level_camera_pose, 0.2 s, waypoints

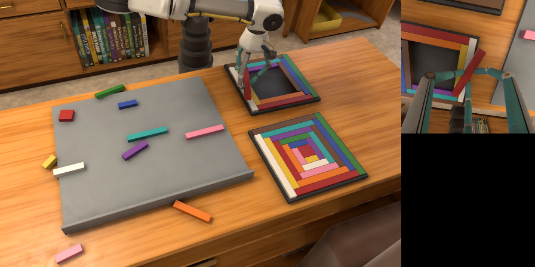R 172 710 794, 0 100 4, -100 0 1, 28, tips 0 -17 200, 19 11 199, -19 12 200. Base. Camera 776, 3 78 63, 100 -4 0
R543677448500600504400500501028t500500500i500500500m500500500 B500500500

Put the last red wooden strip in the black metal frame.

R551678455499600504402500481014t500509497i499494499m502493499
